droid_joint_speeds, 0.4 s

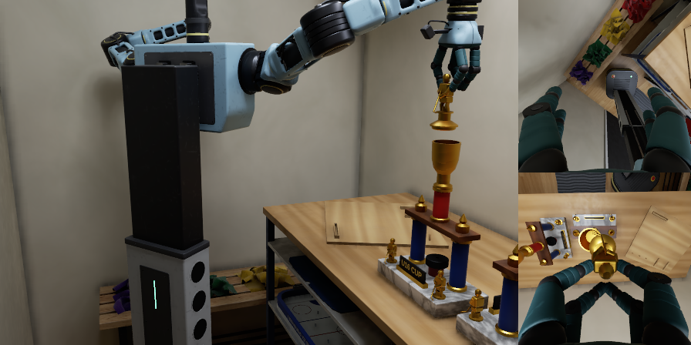R joints 65 135 -54 81 -71 108 87, 111 -665 468, 6 3 -100, 67 74 6, 23, tips 19 -19 128, 19 20 130, -19 5 130, -19 -3 131. L joints 116 66 -90 122 -68 105 -32, 368 240 420, 0 0 -100, 0 -100 0, 112, tips 19 66 131, 19 -66 131, -19 -66 131, -19 66 131. Torso joints 863. Base. Camera -1031 -885 534, 82 52 -23, 54 -84 -1

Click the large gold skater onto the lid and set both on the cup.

[0.06, 0.03, -0.10, -0.03, -0.03, -0.05, -0.11, 0.93, 0.000, 0.000, 0.000, 0.000, 0.000, 0.000, 0.000, 0.000, 0.000, 0.000, 0.000, 0.000, 0.00, 0.00, 0.00, 0.00, 0.00, 0.00, 0.00, 0.00, 0.000, 0.000, 0.000, 0.000, 0.000, 0.000, 0.000, 0.000, 0.000, 0.000, 0.000, 0.000, 0.000, 0.000, 0.000, 0.000]
